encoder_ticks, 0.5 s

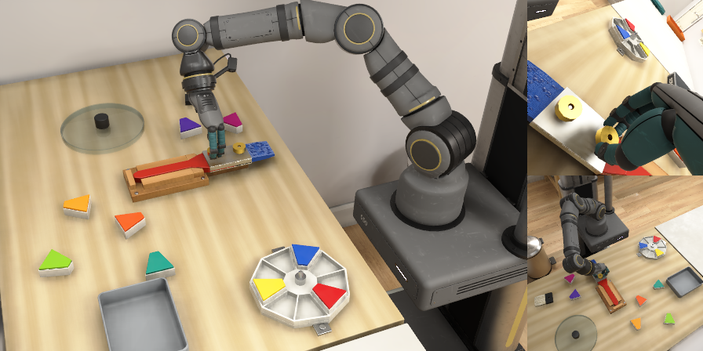R joints 63 43 46 69 6 91 -109, 451 -177 52, 0 0 -100, 7 100 0, 17, tips 12 24 104, 18 54 105, 3 55 105. Torso joints 348. Base. Camera 733 853 843, -27 -73 -63, -94 35 0
2766,2535,2574,2832,2113,3088,812,17,12,24,104,18,54,105,3,55,105,348,0,0,2048

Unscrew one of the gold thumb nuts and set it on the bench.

2721,2572,2579,2747,2072,3185,755,2,14,38,100,18,46,102,3,50,103,348,0,0,2048
